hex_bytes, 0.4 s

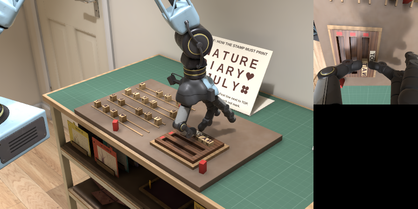R 86 635 1057, 3 100 2, 76 -4 65, 13, tips 0 -21 158, 30 113 167, 0 16 160, -30 113 166. Camera 695, -2 46 89, 100 5 0

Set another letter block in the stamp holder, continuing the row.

C427D579E800800800D0D8007C580080086F7AB8008488008008627AA
